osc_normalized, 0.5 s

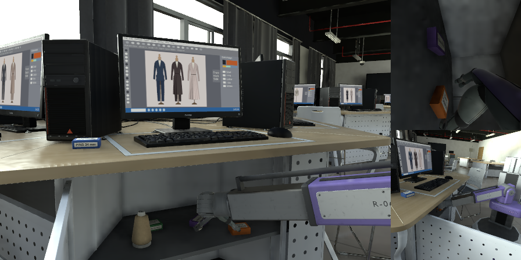R 374 -623 54, -70 -20 -69, 3 -97 25, 85, tips 15 -2 122, 24 97 121, 6 97 123, -9 31 78, -19 32 71. Camera 665 367 498, -15 -98 -11, -99 15 1

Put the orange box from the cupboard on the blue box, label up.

[-0.097, -0.039, -0.169, 0.322, 0.000, 0.030, -0.45, 0.001, 0.036, 0.000, 0.000, -0.057, 0.007, 0.000, -0.044, 0.000, 0.000, 0.000, 0.000, 0.000, 0.000, 0.000]
